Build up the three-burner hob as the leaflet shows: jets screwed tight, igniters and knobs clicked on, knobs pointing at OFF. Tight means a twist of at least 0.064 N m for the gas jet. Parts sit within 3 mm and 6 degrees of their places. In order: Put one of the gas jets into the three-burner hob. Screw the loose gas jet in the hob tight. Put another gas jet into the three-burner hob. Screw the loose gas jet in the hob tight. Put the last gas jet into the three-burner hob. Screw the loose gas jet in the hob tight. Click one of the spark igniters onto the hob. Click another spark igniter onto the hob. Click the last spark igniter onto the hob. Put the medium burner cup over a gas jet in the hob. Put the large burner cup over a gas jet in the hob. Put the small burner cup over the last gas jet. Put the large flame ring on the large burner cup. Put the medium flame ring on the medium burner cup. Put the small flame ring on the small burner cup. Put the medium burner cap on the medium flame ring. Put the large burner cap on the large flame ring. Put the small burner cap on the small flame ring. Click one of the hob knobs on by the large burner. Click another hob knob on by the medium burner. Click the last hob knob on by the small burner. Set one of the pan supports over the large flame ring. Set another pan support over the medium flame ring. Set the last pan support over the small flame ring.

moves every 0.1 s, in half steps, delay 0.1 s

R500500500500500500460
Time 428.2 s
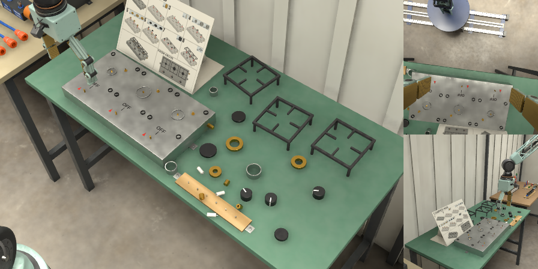C551 R385778549500600500427500568176e367621457

R511500490500498500460
R528500477500494500460
R547514461500488500460
R562534449500484500460
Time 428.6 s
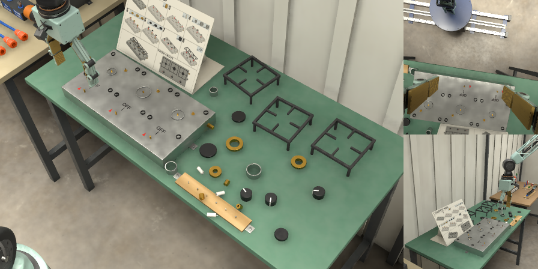C551 R389778546500600500424500565142e368621456

R572550441500482500460
R575552438500482500460
R576552437499482497460
R575552438498482496460
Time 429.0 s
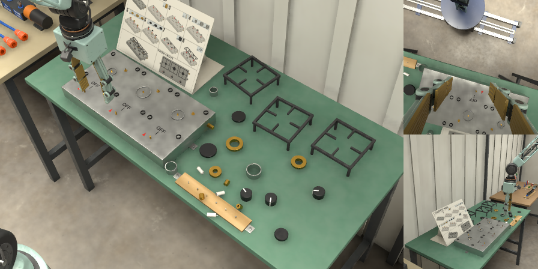C551 R405788533498600501416498555084e376621454

R574550437498482496460
R575550438499482497464
R575552438499482497500
R575552438498482496500
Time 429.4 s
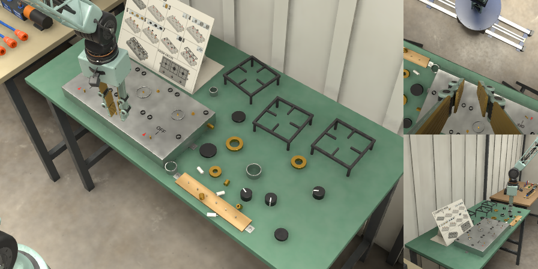C551 R421799520498600501409498542027e386623454

R575552438499480494500
R574550437499480494500
R575552438498482496500
R575554438498482496500
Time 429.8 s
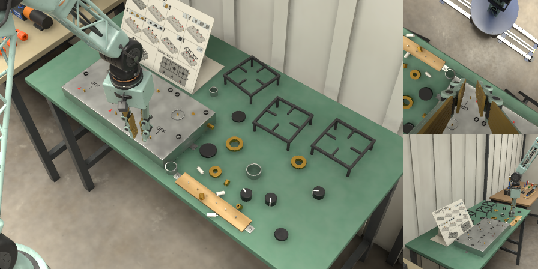C551 R437811507498600501404498529027e399626454

R576552437498482496500
R575552438499482494500
R575552438499480494500
R575552438498480496500
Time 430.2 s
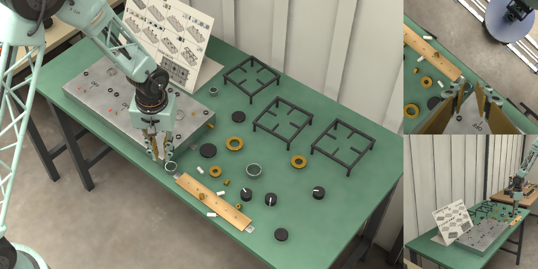C551 R453822493498600501401498515027e414632454

R575552438498482496500
R575554438498482496500
R575552438498482496500
R575552438498482496500
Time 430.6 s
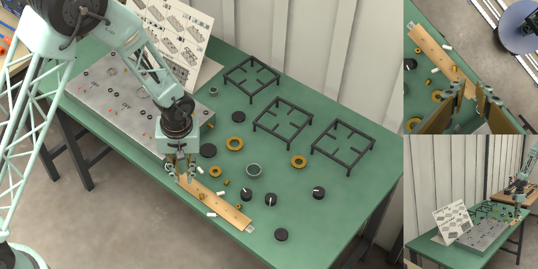C551 R469833480498600501400498501027e431640451

R561548450499484494500
R541546467499490494500
R521532485496494495500
R508514495
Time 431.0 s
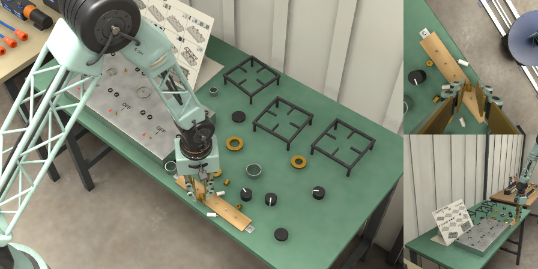C551 R480844471498600501400498491027e446648447

R500502500498500496500
hold
hold
hold
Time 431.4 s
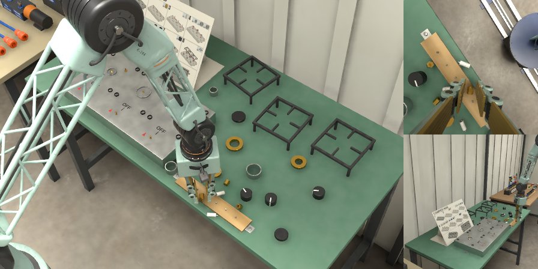C551 R481845471500600500400500491027e447649449

R499510502500504500500
R497520501500506500500
R497522501
R497516501
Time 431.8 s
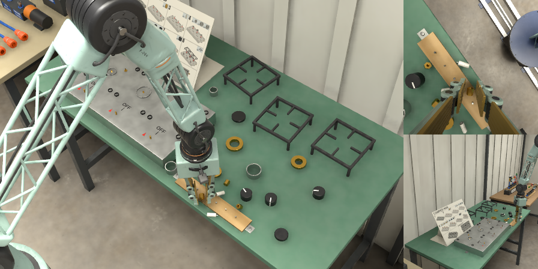C551 R480847471500600500400500493027e448651450

R500510500
hold
hold
R500500500500500500473
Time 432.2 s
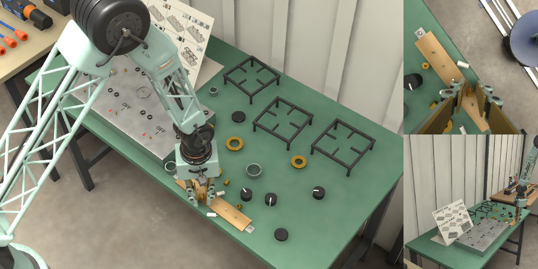C551 R480849471500600500400500493027e449652451

hold
hold
hold
hold
hold
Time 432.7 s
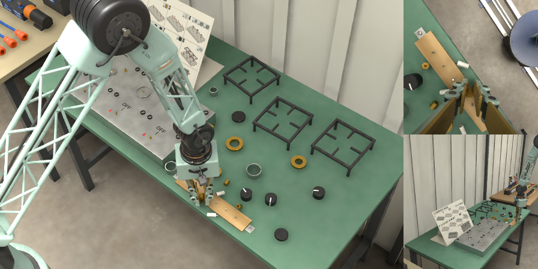C551 R480849471500600500400500493016e449652451

hold
hold
R496478502
R487460506497496501500
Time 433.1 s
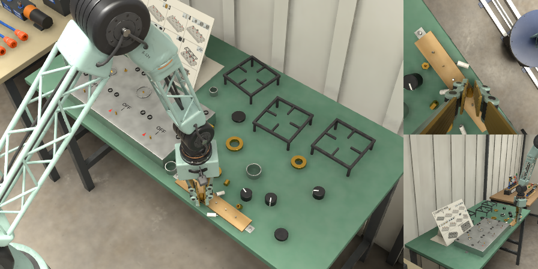C551 R480849471500600500400500493015e449652451

R462462516488486504500
R443482528478476505500
R435492533472474504500
R436492531471474501500
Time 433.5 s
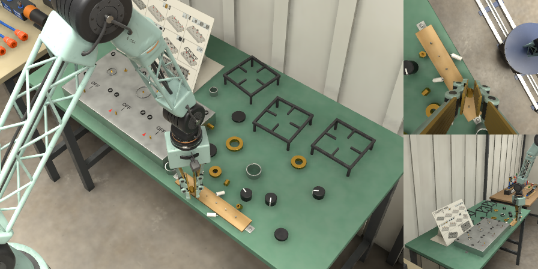C551 R471842475499599490402497481015e441648455

R442494530472474499500
R446494530473476498500
R451492531475476494500
R452492532475476492500
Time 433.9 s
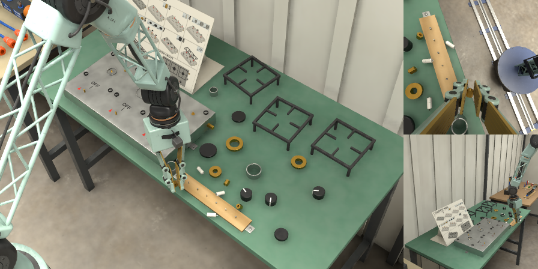C551 R459841481504595470407493464015e428650472

R455494531474476489500
R457494532475476487500
R461494530476476485500
R462494531477478484500
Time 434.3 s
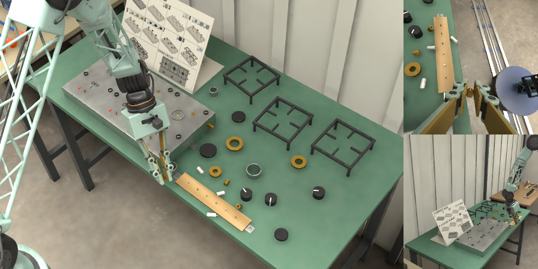C551 R450839488519588456414493449015e414654488

R466494533478478482500
R466494533478476482500
R467492531479476480500
R468494532480476479500
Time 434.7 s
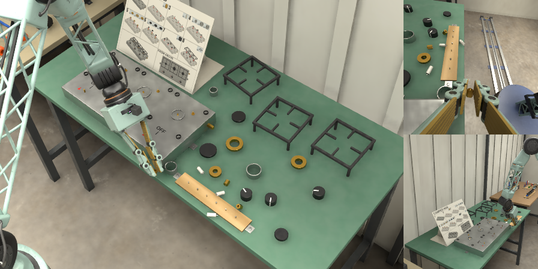C551 R442837495539576448423495436015e398660502

R470494533480476479500
R472494534483474478500
R474494535484474476500
R474494535484474476500
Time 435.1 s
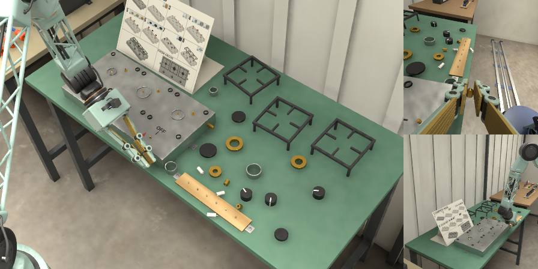C551 R436836502559561448436497423015e382669515

R475494536486474477500
R476494535487474476500
R476494535490472475500
R477494538490470475500
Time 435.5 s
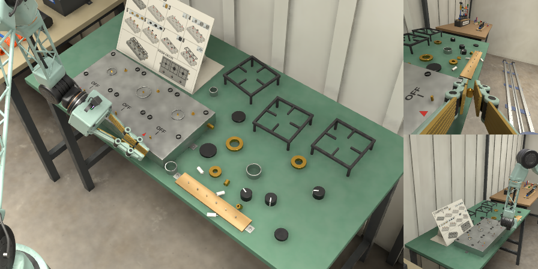C551 R431834510578545456451499413015e365679525

R479492539490470475500
R480494540491472476500
R480494540494472475500
R480494540496470476500
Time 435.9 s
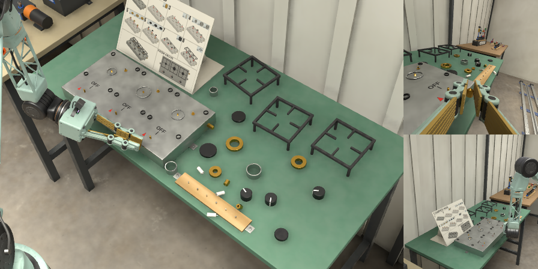C551 R426833519592527471470500405015e350690532

R480494540495468478500
R482494541496468479500
R483494543498466480500
R482494545498466480500
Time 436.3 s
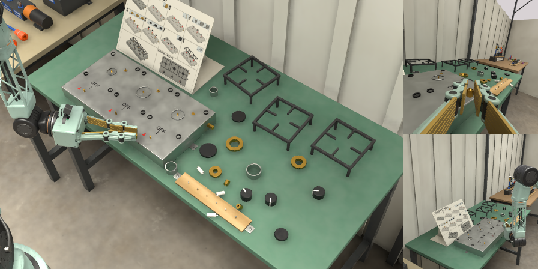C551 R422831528599512493493500400015e339702537

R481500542500466481500
R484508537502468485500
R489522526502480489500
R494534513500492496500
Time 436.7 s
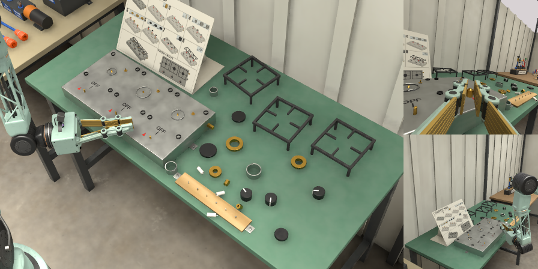C551 R418832536599501516516500401015e332713541

R499526506
hold
hold
hold
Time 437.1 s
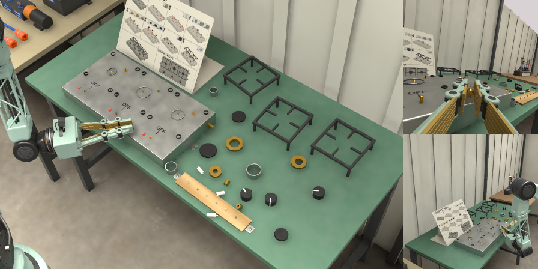C551 R417836538599499517517500401015e331721543

R501506498
R501510498501500498500
R500508500500500496500
hold
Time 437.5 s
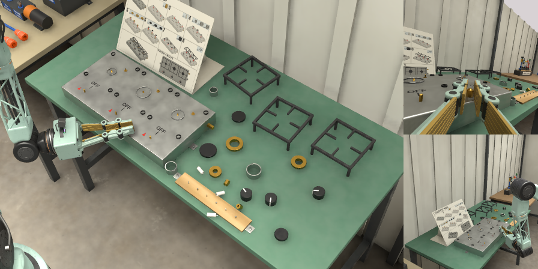C551 R418837537598499517517500402015e331721543

hold
R500502500501500503520
hold
hold
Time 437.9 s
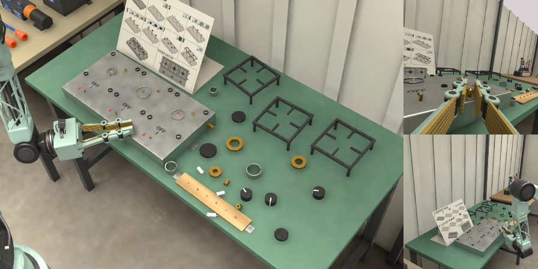C551 R417838537598498517517500401022e331723544

hold
R502494501500500500504
R504476500
R507460500498500503500
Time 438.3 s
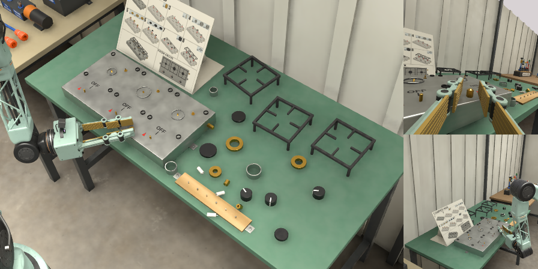C551 R418837537598498517517500401039e331723544

R507466500492500514500
R504484500487500525500
R502494501485500533500
R502498501484498534500
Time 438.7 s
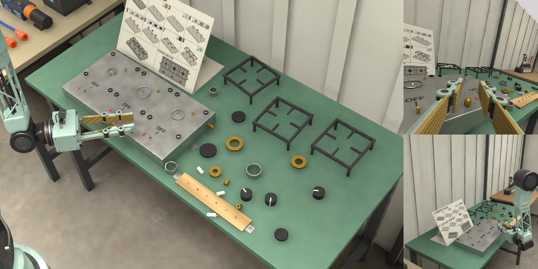C551 R419831537598511517518496402039e334708539

R502498501483498536500
R502498501483498536500
R502496501481496538500
R502498501481494538500
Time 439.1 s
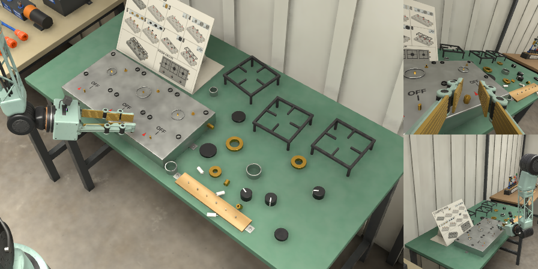C551 R419831538592536516522488403039e340685528

R504498500484494537500
R503500499484494537500
R503500499484494537500
R503498499486494538500
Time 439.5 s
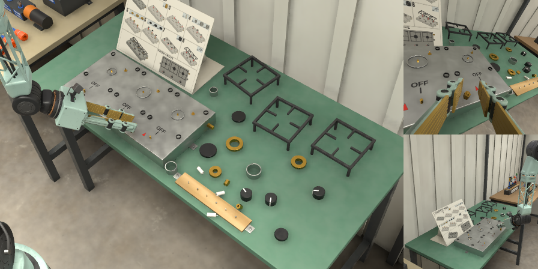C551 R420831538579560514530482406039e352665515

R504498500486492538500
R504498500486490538500
R503500502488490539500
R503500502488490539500
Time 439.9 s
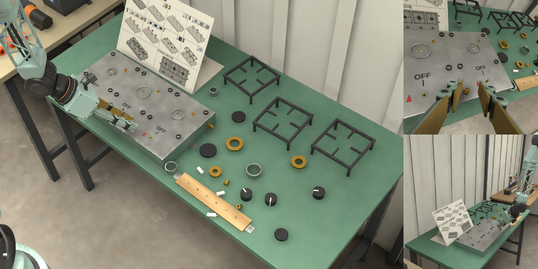C551 R420830538560579510540481411039e364651501

R504500500491492534500
R503500502492492528500
R503502499493492526500
R502500501495494523500
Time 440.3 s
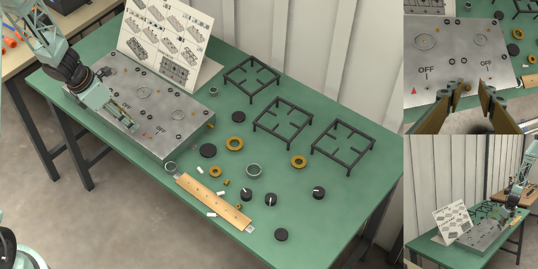C551 R421830538540591507550484415039e376644491

R503500499495494520500
R502502501495494520500
R503502499496494518500
R501502498496494518500
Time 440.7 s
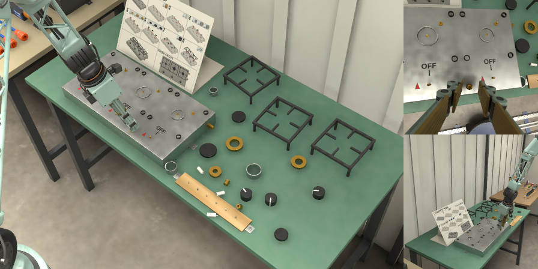C551 R421830538526596504555489418039e383642487

R501500498496494518500
R503502499496494518500
R500502500496494518500
R502506501495494523500
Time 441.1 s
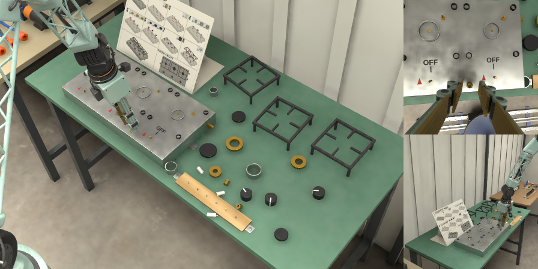C551 R421830538514599502560493420039e389642485

R501508498496492526500
R502506501498494518500
hold
hold
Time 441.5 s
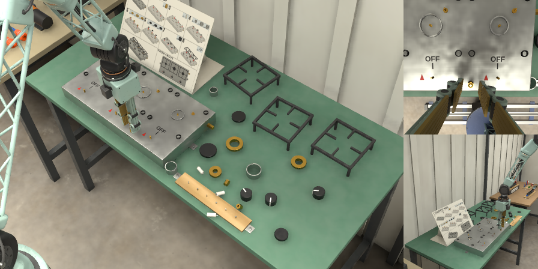C551 R422831538500600500564500423039e397644485

hold
R501506498500488500490
R503514499500476500500
R502522501500482500500
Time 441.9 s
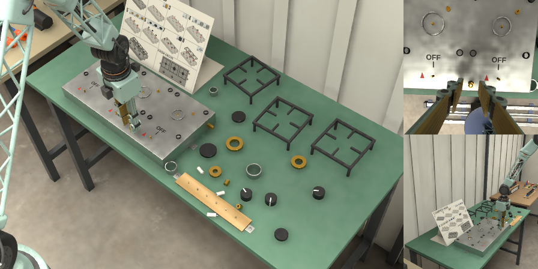C551 R422832538500600500568500427039e397645485

R500524500
R500514500
R500504500500500500500
hold
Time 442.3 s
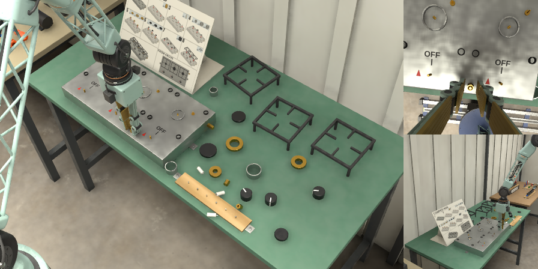C551 R422836538500600500572500431029e399647488

R500500500500500500471
R500500500
hold
hold
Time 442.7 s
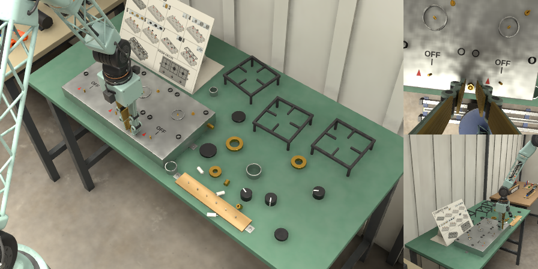C551 R422836538500600500572500431020e399647488

hold
hold
hold
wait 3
R513480506
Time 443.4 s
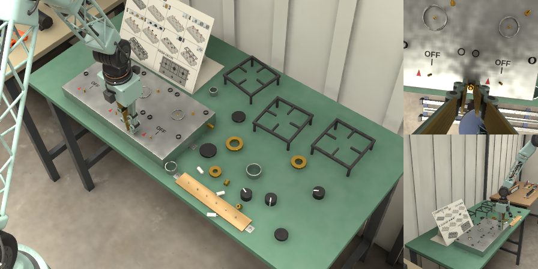C551 R422836538500600500572500431014e399647488

R532464513
R564468523
R589488535500502500500
R603498539
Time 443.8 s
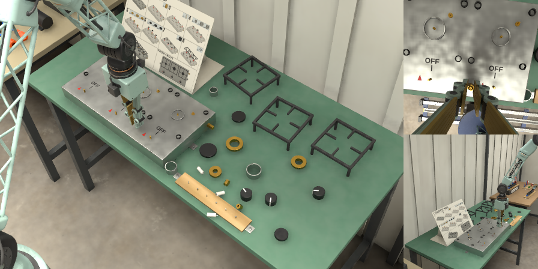C551 R429830541500600500572500431014e401646485

R604496540501502498500
R603496539502502497500
R596500538
R570516527502502497500
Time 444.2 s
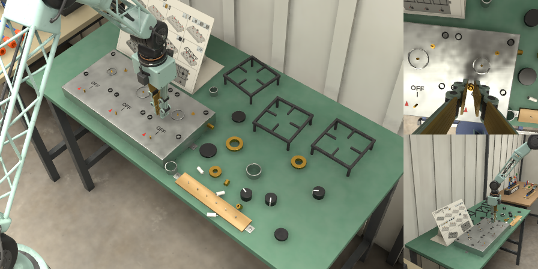C551 R451829550498600499571501430014e413653487

R540530515
R516524505
hold
hold
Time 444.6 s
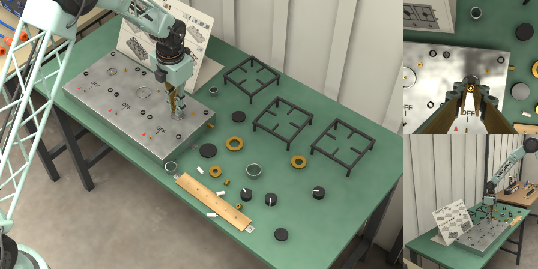C551 R461834554499600499571501429014e420659490

hold
R500506500
R500508500498500499500
R500510500
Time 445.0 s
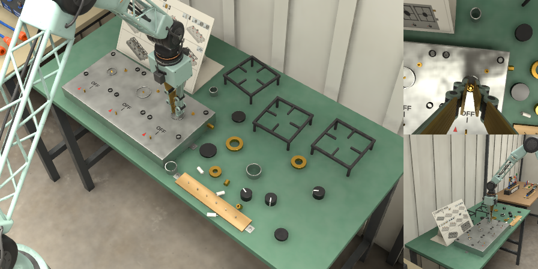C551 R461834553500600500571500429014e419659490

R500510500
R500512500
hold
hold
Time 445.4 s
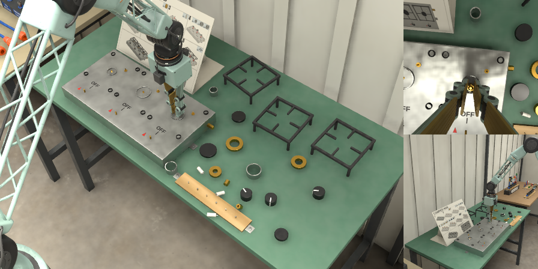C551 R461834553500600500571500429014e419659490

R500504500
R500496500
hold
R500496500
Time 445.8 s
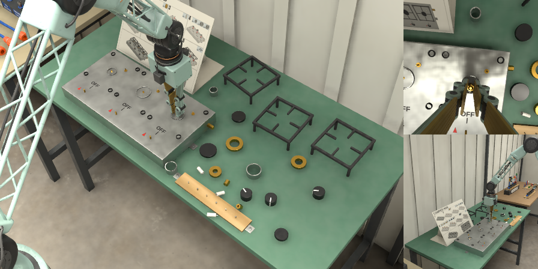C551 R461834553500600499571499429014e419659490

hold
hold
R501500498497498486500
R499500497492498471500
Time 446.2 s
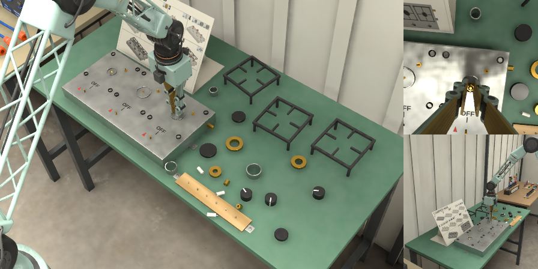C551 R461834553501600499571499429014e419659490

R498496499494496464500
R500496500495496462500
R500496500499496467500
R499496502503496472500
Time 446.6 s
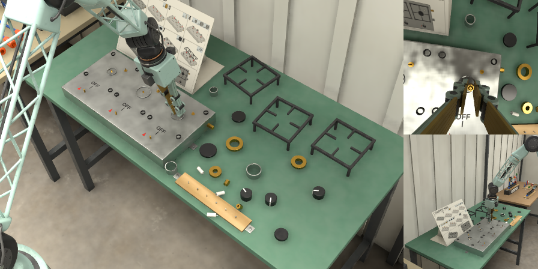C551 R461833553524597497570480431014e409656493

R498496499506494475500
R497496501510494480500
R499498502514496485500
R500498500515496491500
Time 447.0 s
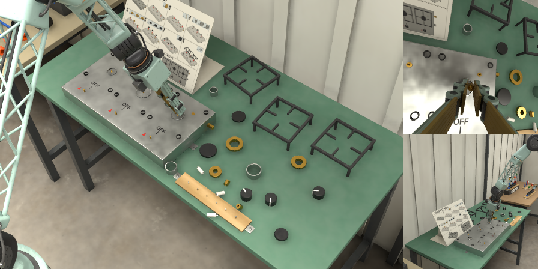C551 R461833553540592503569473432014e402654494

R498496499514496492500
R497496501515496495500
R497498501514498499500
R498500499516498505500
